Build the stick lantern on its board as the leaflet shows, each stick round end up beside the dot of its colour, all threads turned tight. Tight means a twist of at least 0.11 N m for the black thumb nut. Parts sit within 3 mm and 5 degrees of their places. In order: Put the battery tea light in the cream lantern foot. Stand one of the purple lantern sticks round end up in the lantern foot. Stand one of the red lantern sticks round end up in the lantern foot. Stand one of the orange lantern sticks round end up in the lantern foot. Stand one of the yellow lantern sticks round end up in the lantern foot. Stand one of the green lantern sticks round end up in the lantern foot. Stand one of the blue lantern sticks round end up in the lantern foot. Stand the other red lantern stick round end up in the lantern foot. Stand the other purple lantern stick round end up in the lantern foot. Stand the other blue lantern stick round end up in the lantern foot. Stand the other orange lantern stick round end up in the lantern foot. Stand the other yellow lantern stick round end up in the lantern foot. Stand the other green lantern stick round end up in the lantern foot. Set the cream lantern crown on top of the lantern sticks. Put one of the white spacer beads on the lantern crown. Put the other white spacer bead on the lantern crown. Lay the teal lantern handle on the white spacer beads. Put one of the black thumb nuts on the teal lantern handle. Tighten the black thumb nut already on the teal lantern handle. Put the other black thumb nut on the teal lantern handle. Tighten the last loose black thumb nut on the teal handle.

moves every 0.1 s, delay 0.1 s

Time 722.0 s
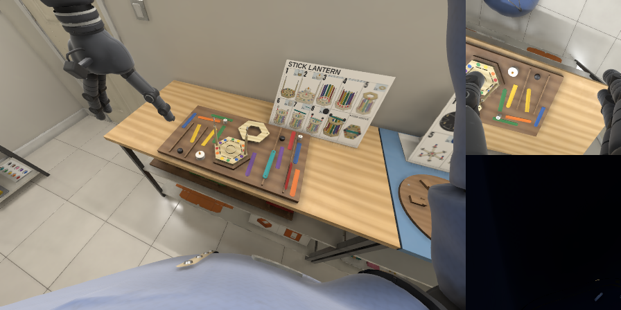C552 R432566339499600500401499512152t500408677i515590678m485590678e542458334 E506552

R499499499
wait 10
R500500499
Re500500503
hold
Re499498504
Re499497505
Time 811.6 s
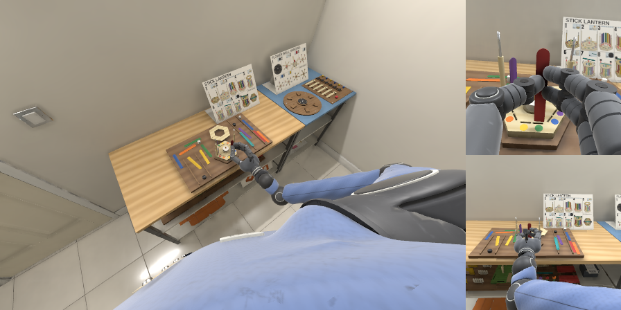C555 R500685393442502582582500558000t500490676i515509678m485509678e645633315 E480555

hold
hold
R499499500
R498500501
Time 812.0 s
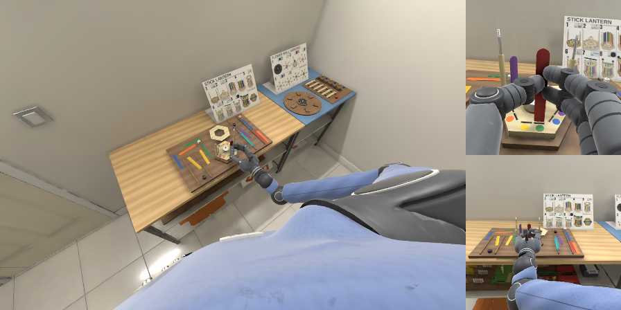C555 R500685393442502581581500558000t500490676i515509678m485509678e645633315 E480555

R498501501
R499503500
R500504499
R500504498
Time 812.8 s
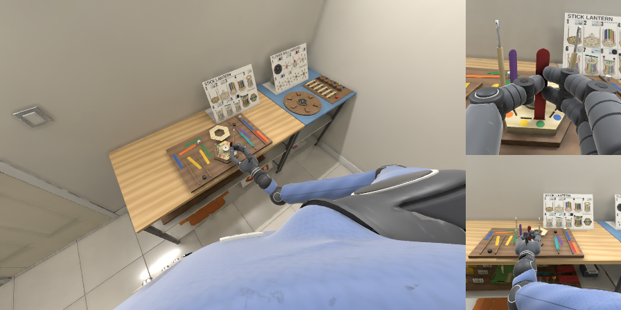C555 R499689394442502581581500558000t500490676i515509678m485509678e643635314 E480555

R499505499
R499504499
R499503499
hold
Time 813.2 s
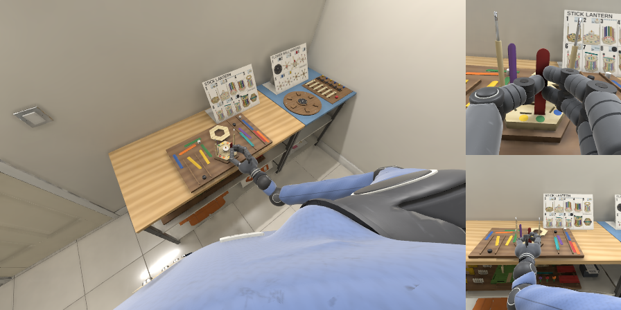C555 R499692394442502582582500558000t500490676i515509678m485509678e642637314 E480555

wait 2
Rt500506497i500495498m500495498
Rt500500499i500501499m500501499
Rt500493500i500506500m500506500
Rt500492500i500508500m500508500
Rt500492501
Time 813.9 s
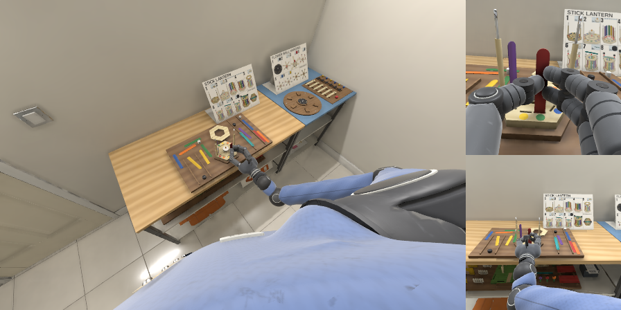C555 R499692394442502582582500558000t500489676i515510677m485510677e642637314 E480555

hold
hold
hold
R501496496
R503490493
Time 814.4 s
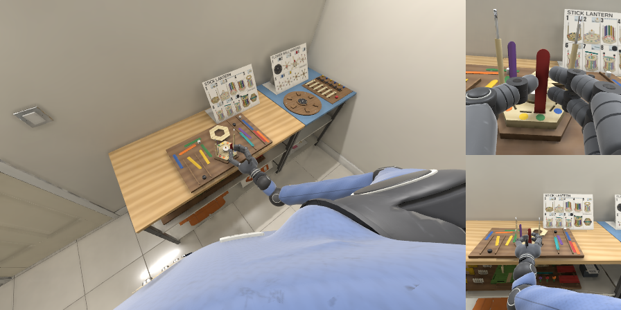C555 R499692394442502582582500558013t500481677i515517678m485517678e642637314 E480555

R505486493501492496500
R504486495503481490500
R505487497504474486500
R504489498505471483500
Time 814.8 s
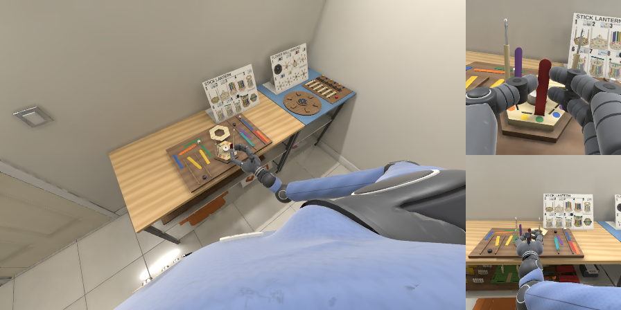C555 R501688392433505574574493567013t500481677i515517678m485517678e650626317 E480555

R503489500506470481500
R502489500507471480500
R501489501508472480500
R500489501509473480500
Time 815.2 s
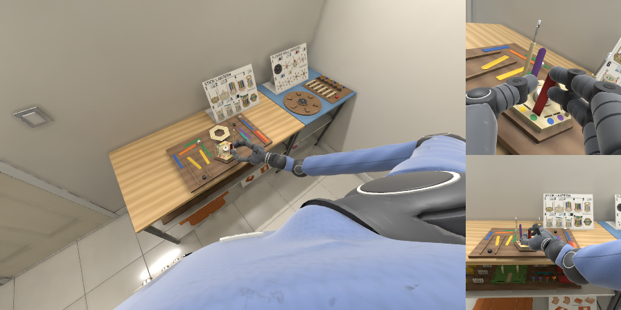C555 R501684391412520543536471588013t500481677i515517678m485517678e660601324 E480555

R499489502509474480500
R499489503510475479500
R497489503511476479500
R496489503511477478500
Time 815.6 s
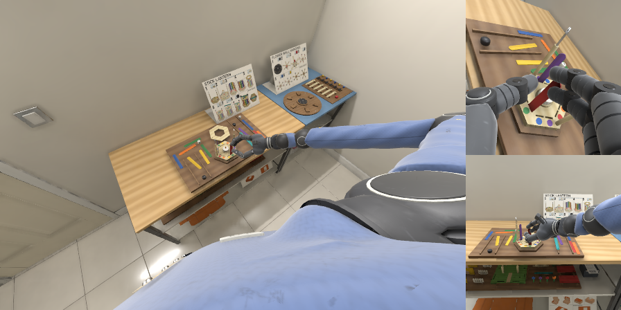C555 R500680391411543514492453588013t500481677i515517678m485517678e660588332 E480555

R496489503512477477500
R495489503512477476500e474487537
R494489503513478475500e467487542
R493489503514478473500e459489546
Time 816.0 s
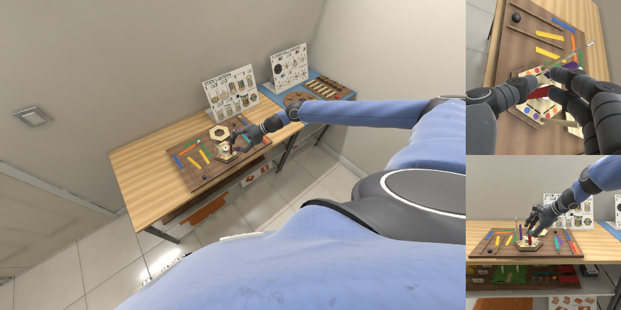C555 R499677392427568497450448569013t500481677i515517678m485517678e652582344 E480555

R492489502515478471500e448487552
R491490503516478469500
R491490503515480470500
R491491503514483471500
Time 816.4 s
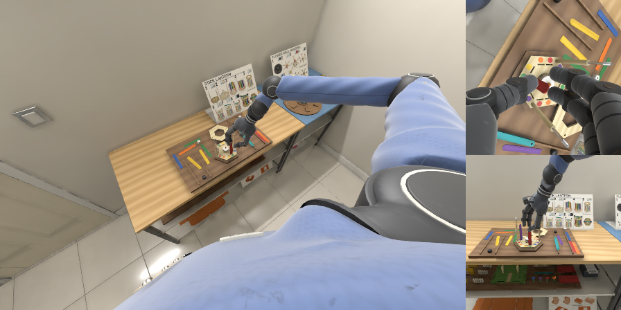C555 R497674393460592497414464537013t500481677i515517678m485517678e633577364 E480555

R493499502511488476500e434485540
R495511501507493484500e452485527
R498517500504496491500e470487516
R499514499e485493508
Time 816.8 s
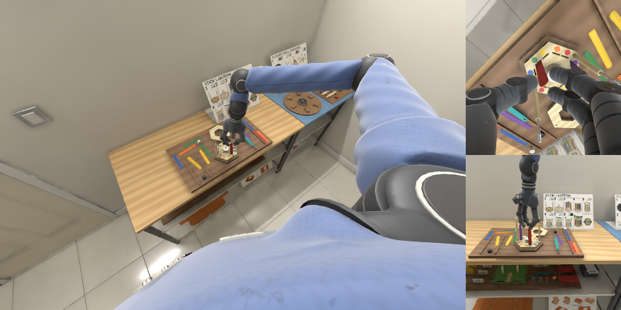C555 R496675394490599508402489516013t500481677i515517678m485517678e609571380 E480555

R499508499e494497503
hold
hold
hold
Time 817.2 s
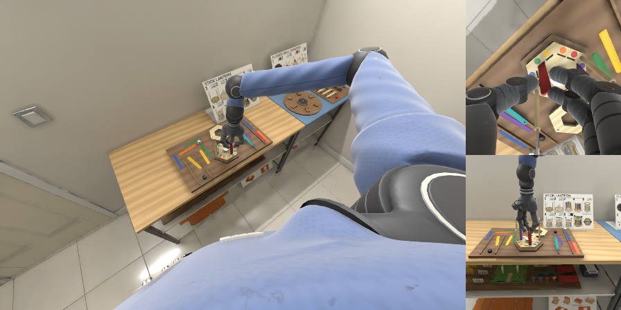C555 R495680394494599509401492514013t500481677i515517678m485517678e604569383 E480555

R499498500e500498500
Rt500505500i500497500m500496500e499493501
Ri500496500
Rt500506499i500496500m500496500
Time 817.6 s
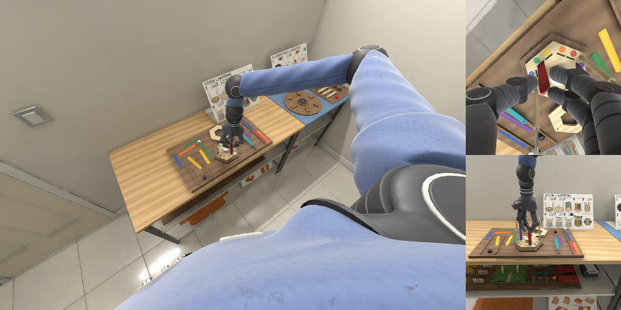C555 R495680395494599509401493514012t500482677i515517678m485516678e604567383 E480555

R499499498t500506500i500496500m500495500
Rt500505500i500496500
Rt500504500i500496500m500495500
R499497499i500496500m500496500
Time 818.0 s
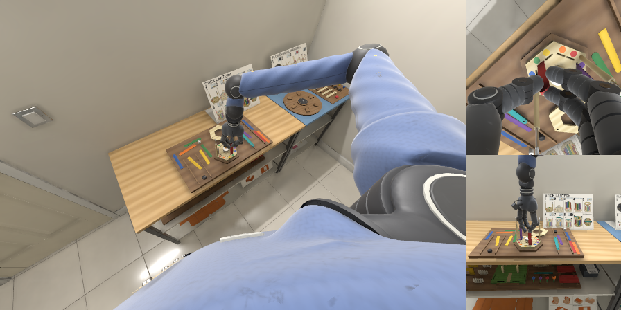C555 R495680395494599509401493514000t500489677i515512678m485511678e604567383 E480555

R499491499i500499500m500499500e499487502
R499484499500502500500t500505498i500497499m500497499e497473504
R499475500500511500500t500509496i500495497m500494497e493463505
R498470503499521500500t500511495i500493497m500492496
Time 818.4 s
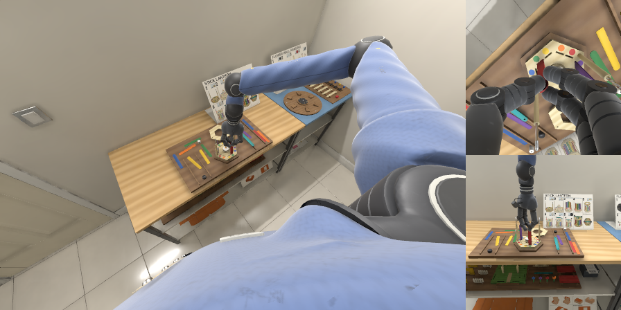C555 R495676395494599509402492516000t500492676i515509678m485509678e603560384 E480555

R494476510499532499500m500492496
R492487518499539499500i500494498
R490497522499541500500m500492497
R491504523500540500500
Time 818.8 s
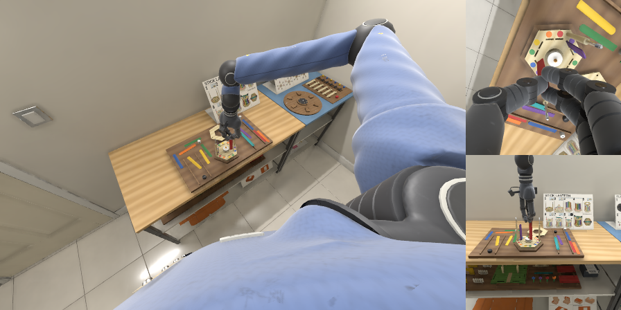C555 R493667400498600510418493557000t500495675i515506677m485508677e598553387 E480555

R494507520501535499500
R497508515502527499500
R500508511502516500500
R502507509501506500500m500491496
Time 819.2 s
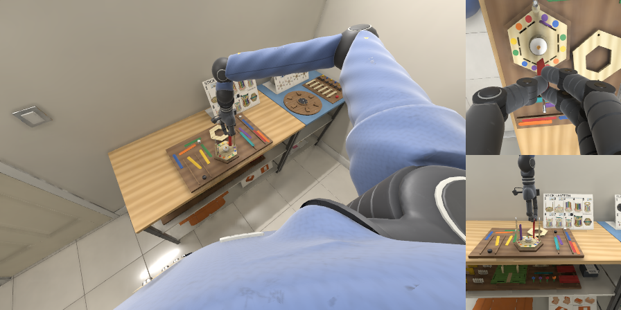C555 R491670409503600509458493590000t500495675i515506677m485508678e591557389 E480555

R502504505
R500501501501500500500
hold
R499498498
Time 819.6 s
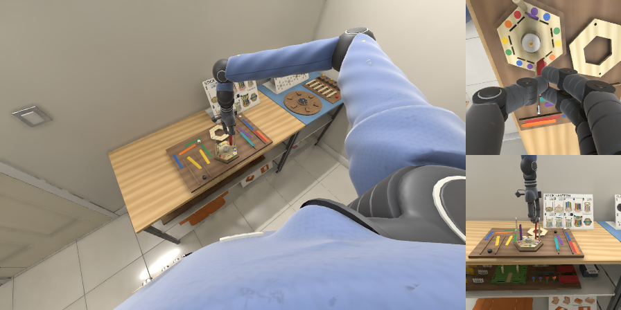C555 R492673412504599509463493593000t500495675i515506677m485507677e591558389 E480555

hold
hold
R500499499501499500500
R500500500501496499500e498494501
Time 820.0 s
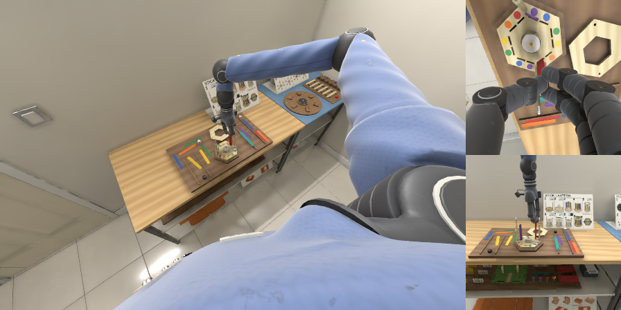C555 R492673412504599510463492593000t500495675i515506677m485507677e591558389 E480555

R499501500501496499500
R499502499501498499500e498496501
R499504498e498495501
R499504499e497497501
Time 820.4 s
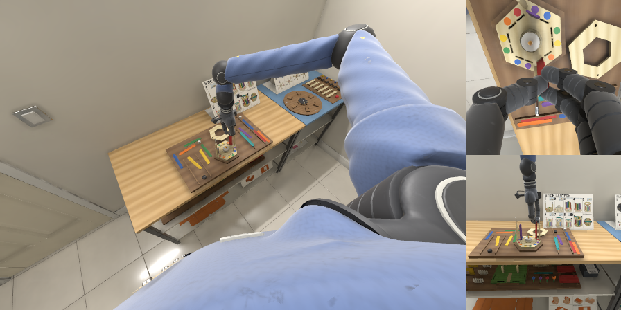C555 R492674412504599511459491591000t500495675i515506677m485507677e589556389 E480555

R500504499e500500500
R500504498e501500500
R500504498e500498500
R499504498e497498501
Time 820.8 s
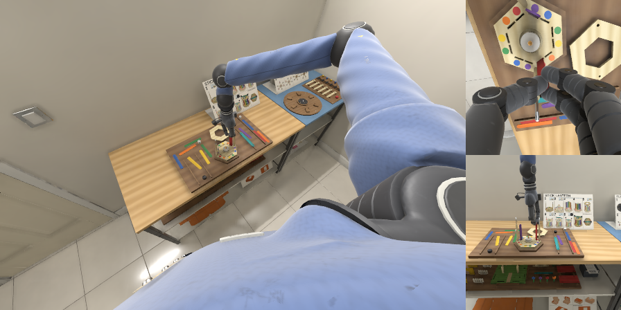C555 R492677412504599512459491591000t500495675i515506677m485507677e588555390 E480555

R499504499e498496501
R500505498e500501500
R500501500e501498500
hold
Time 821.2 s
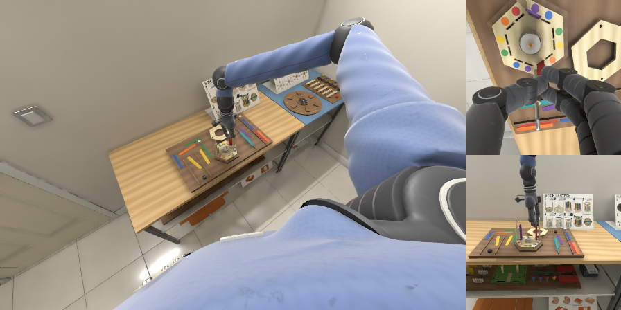C555 R492680412504599512459491591000t500495675i515506677m485507677e587554390 E480555

R499500498
hold
hold
hold
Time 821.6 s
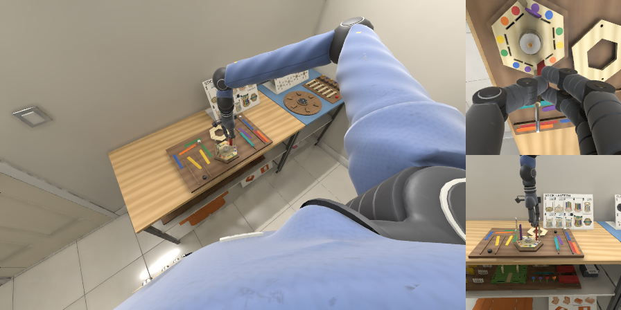C555 R492680412504599512459491591000t500495675i515506677m485507677e586553390 E480555

Rt500507497
Rt500503499i500498499m500496498
Rt500499500i500501500m500501500
Rt500498500i500502500m500502500
Rt500497500i500503500m500503500
Rt500496500i500504500m500504500
